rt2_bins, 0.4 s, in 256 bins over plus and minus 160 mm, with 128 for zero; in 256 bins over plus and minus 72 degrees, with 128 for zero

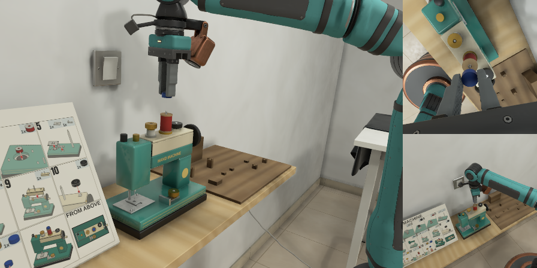R 532 305 291, 0 0 -100, 97 -25 0, 22. Base. Camera -19 846 405, 61 -75 -27, -76 -65 7

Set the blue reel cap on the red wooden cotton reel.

0 128 128 121 128 128 128 232 128 128 128
